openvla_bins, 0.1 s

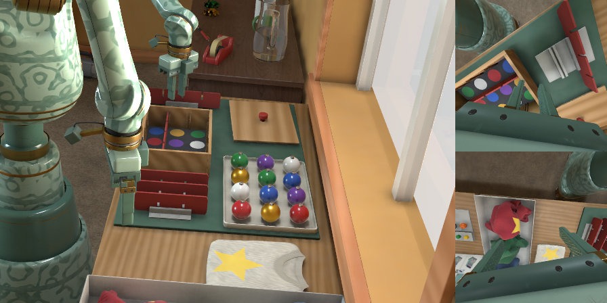R -196 88 1285, -9 85 51, -29 -51 81, 110. L -146 -167 1999, -10 86 50, 69 -31 66, 28. Base. Camera 1768, 9 -86 -51

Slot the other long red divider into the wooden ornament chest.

128 128 128 128 128 128 255 130 119 143 131 106 115 66 128 128 128
